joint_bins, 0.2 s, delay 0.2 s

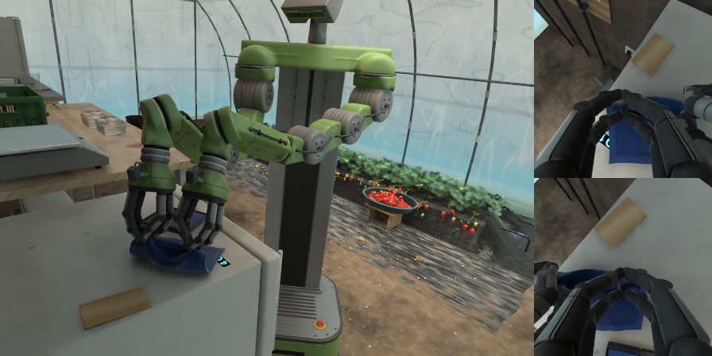R joints 17 22 59 44 53 -130 127, 661 -350 77, 38 -2 -92, -7 -100 0, 0, tips 18 -3 147, 18 6 148, -18 8 146, -18 -8 147. L joints -41 69 -3 46 135 100 -96, 678 -246 78, 51 -13 -85, -24 -97 0, 0, tips 18 2 147, 18 -7 148, -18 -8 147, -18 8 146. Torso joints 571. Camera 1271 -71 453, -93 -5 -35, -8 100 6

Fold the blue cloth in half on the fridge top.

128 127 129 128 128 127 128 0 128 128 128 128 128 128 128 128 128 128 128 128 128 127 129 129 127 129 127 0 128 128 128 128 128 128 128 128 128 128 128 128 128
